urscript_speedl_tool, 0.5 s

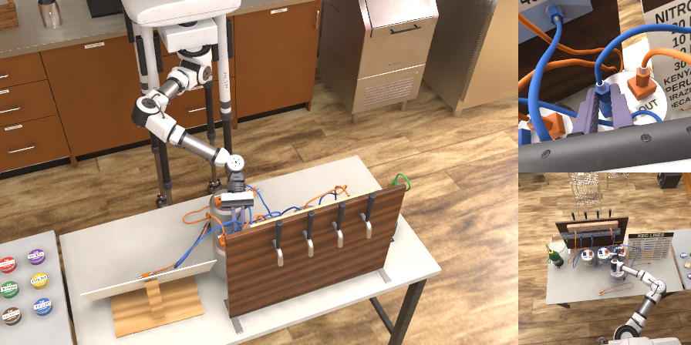R -52 1490 1214, 8 54 -84, -100 1 -9, 16. Base. Camera 2450, 1 71 71, 100 -1 0

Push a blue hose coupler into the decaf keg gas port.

speedl(in_tool([-0.019, 0.001, 0.016, 0.00, -0.04, 0.01]), a=5)
rq_move(254)
set_base([0.000, 0.000, 0.000])
